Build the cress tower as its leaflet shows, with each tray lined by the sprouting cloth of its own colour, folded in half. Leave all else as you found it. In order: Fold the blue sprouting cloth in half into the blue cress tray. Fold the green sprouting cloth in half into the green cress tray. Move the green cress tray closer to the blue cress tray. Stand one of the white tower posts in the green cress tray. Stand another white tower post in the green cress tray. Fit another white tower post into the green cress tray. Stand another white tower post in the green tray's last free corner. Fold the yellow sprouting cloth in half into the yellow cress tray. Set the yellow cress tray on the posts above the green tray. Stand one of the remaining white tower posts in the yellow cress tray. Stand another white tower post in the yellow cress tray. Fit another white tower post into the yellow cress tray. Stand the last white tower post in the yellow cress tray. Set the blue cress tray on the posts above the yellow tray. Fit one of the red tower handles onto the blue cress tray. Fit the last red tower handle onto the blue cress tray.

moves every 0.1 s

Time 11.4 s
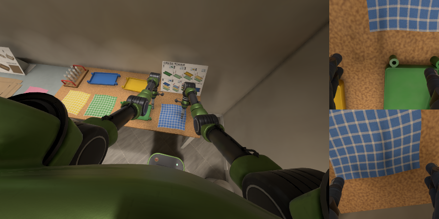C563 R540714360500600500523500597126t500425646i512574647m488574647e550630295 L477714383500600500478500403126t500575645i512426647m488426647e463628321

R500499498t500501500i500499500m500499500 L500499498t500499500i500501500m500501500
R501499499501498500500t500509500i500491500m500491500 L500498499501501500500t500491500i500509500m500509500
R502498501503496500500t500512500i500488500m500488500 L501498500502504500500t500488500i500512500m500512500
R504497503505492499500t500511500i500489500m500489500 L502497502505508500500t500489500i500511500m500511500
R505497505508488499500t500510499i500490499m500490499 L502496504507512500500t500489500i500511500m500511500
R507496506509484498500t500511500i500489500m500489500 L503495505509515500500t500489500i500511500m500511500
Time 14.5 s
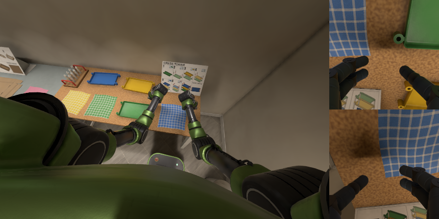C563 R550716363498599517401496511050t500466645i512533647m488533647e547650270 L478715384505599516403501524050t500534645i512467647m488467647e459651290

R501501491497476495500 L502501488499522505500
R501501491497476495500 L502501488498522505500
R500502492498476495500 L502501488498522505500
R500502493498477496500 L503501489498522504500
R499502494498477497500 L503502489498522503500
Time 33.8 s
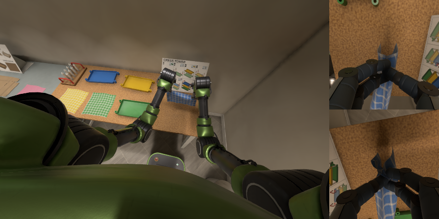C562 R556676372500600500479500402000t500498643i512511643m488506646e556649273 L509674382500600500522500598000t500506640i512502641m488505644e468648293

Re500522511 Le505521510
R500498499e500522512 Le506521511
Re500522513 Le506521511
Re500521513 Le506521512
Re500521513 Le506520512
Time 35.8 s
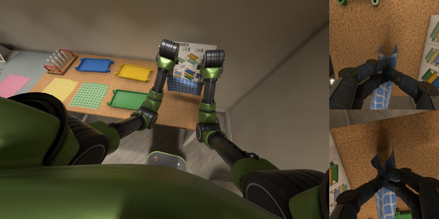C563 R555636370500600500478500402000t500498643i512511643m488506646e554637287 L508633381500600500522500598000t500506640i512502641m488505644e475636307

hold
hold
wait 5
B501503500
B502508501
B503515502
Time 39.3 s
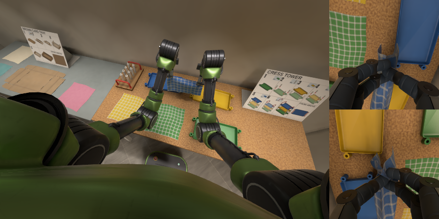C563 R557636370500600500477500403000t500498643i512511643m488506646e555636287 L510633382500600500523500597000t500506640i512502641m488505644e476635308

B511552506
B510548506
B509543505
B508537505
B506531504
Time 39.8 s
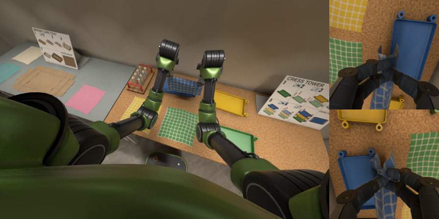C563 R554637369500600500477500403000t500498643i512511643m488506646e554637286 L507634381500600500523500597000t500506640i512502641m488505644e475636306

B505525503
B504520502
B503513502
B502507501
hold
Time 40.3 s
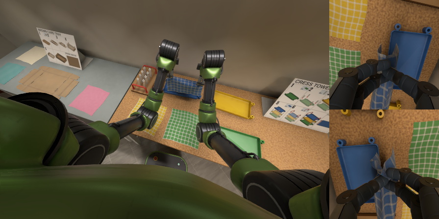C562 R555635372500600500478500402000t500498643i512511643m488506646e555635289 L508632383500600500522500598000t500506640i512502641m488505644e475634309

hold
hold
hold
hold
hold
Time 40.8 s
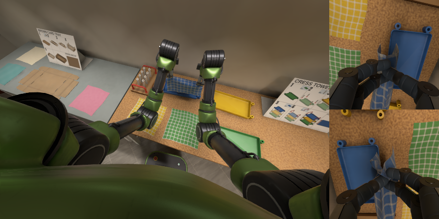C562 R555635373500600500478500402000t500498643i512511643m488506646e553635290 L508632383500600500522500598000t500506640i512502641m488505644e474634309

hold
hold
hold
hold
R500500501 L500499501
R500500503 L500500503
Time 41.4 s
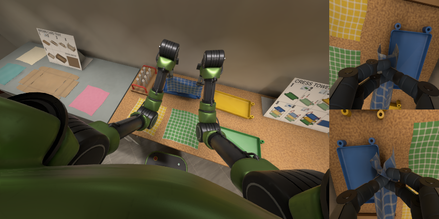C562 R555635373500600500478500402000t500498643i512511643m488506646e554635290 L508632383500600500522500598000t500506640i512502641m488505644e474634309

R500501506 L500500506
R500501508500500501500 L500500508
R501502510 L500500510
R501503512 L501501512501500501500
R501504514501500501500 L501502514
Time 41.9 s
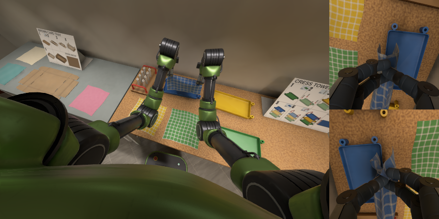C562 R555636376499600500478499402000t500498643i512511643m488506646e554634292 L508632387500600500522500598000t500506640i512502641m488505644e475632311

R501504516 L501502515
R502505518501500501500 L501503517500499501500
R502506519 L502503519
R502507521501500501500 L502505521501499501500
R502508522501500502500 L502505522501499501500
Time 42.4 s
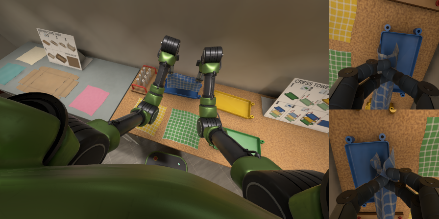C562 R556638383498600500478500402000t500498643i512511643m488506646e554631295 L509634393498600500521501598000t500506640i512502641m488505644e476629315

R503510523 L502506523
R503511524501500502500 L503507524501499501500
R504511525 L504507525
R504512525501501502500 L504508525501499502500
R504512524 L504508524
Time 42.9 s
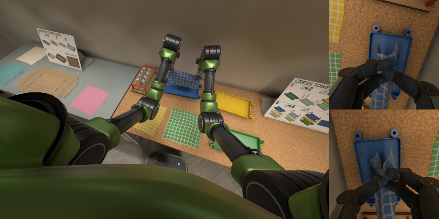C562 R557643394495600501478500402000t500498643i512511643m488506646e556627300 L510637404497600500520500598000t500506640i512502641m488506644e477625319

R504513523501500502500 L504509523
R504513523 L504510523501500501500
R505513522501500502500 L505510522501500501500
R505514521 L505511522
R505514520501501501500 L505511521501500501500
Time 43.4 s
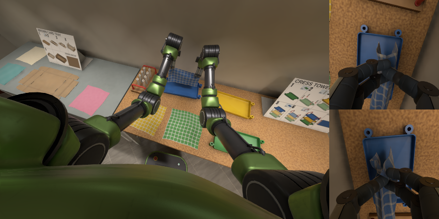C562 R558648404492600501478500402000t500498643i512511643m488506646e557622304 L512641414495600501520500598000t500506640i512502641m488506644e478620324

R505514519501501501500 L504511519501500501500
R504514517 L504511517501500502500
R504513515 L504511515
R503512513501500501500 L504510513
R503511511 L503509511
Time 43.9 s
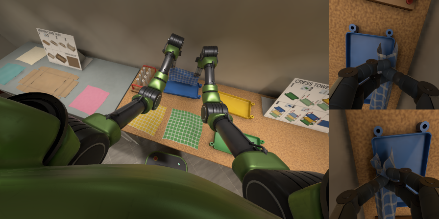C562 R560654411491600502477500403000t500498643i512511643m488506646e558617308 L514646422493600501520500598000t500506640i512502641m488506644e480614327

R503510510 L503508510501500501500
R503509509 L502508509
R502508507 L502507508
R502506506500501501500 L502505506
R501504504 L501503504
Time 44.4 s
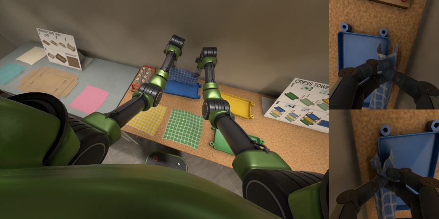C562 R561658415491600502477500403000t500498643i512511643m488506646e559614311 L515650426492600502520500598000t500506640i512502641m488506644e481611330

R501502502 L500502502
L500500500
hold
hold
hold
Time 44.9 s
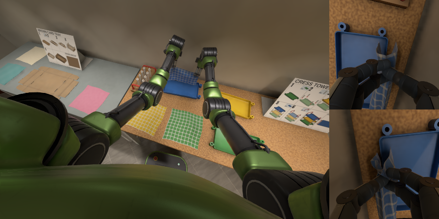C562 R561659416490599502476500403000t500498643i512511643m488506646e559613311 L515651427492600502520500598000t500506640i512502641m488506644e481610330

hold
hold
hold
hold
hold
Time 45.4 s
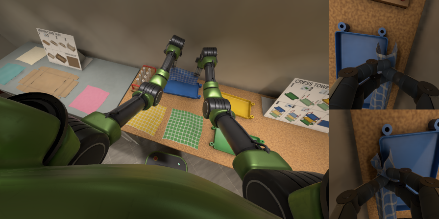C562 R561659416490599502476500403000t500498643i512511643m488506646e559613311 L515651427492600502520500598000t500506640i512502641m488506644e481610330

hold
hold
R500500498 L499500499
R500501498 L500501499
R500503498 L500503499
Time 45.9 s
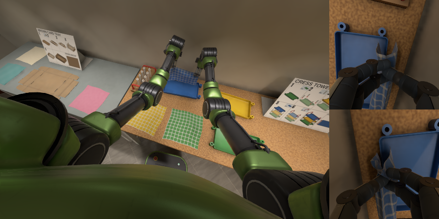C562 R561659416490599502476500403000t500498643i512511643m488506646e559613311 L515651427492600502520500598000t500506640i512502641m488506644e481610330

R501505499 L500504499
R501506498 L500506499
R501507498 L500507499
R501508498 L500508499
R501508498 L500509499
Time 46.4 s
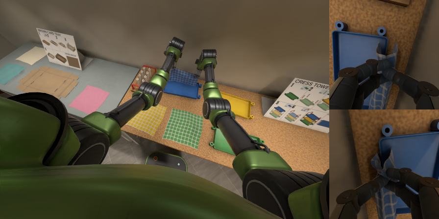C562 R562662416490599502476500403000t500498643i512511643m488506646e559613311 L516654427492600502520500598000t500506640i512502641m488506644e481610330

R501508498 L500509498
R500507498501500500500 L500509498
R500506497 L499508497501500500500
R500505496502500499500 L499507496502500500500
R500504494 L498506493
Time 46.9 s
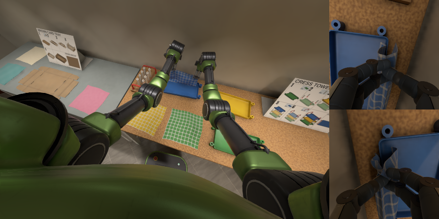C562 R562665416490599503476501403000t500498643i512511643m488506646e559615310 L516657426492600503520499598000t500506640i512502641m488506644e481612329

R499503492502500499500 L498506491502500499500
R498502491 L497505490502500499500
R497503490502500500500 L497506489
R497502490 L496505489502500500500
R497503489502500500500 L496506488502500500500
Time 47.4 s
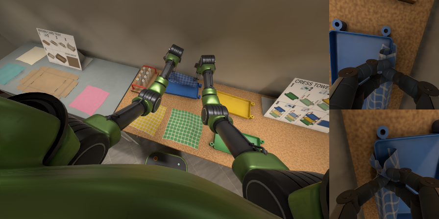C562 R561667413491599506476503403000t500498643i512511643m488506646e559620306 L515660423493600505520496598000t500506640i512502641m488506644e479618325

R497503489502500499500 L496505489
R498503489 L497506489502499499500m500518488
R498503490502499499500 L497505490
R498503491502499499500 L497506489502499499500
R498504491502499498500 L497505490502500499500
